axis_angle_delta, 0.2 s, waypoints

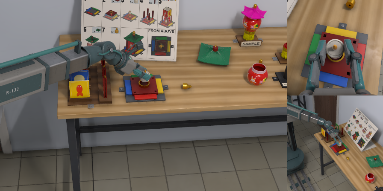R 671 420 81, 71 20 -67, 26 -97 -1, 34. Base. Camera 458 -1062 1284, 11 74 -66, 99 -11 3

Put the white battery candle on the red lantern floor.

position: -0.1 0.0 -0.5; rotation: -0.45 0.73 -0.51 0.2; gripper: 2.3
base: -0.1 0.0 0.0
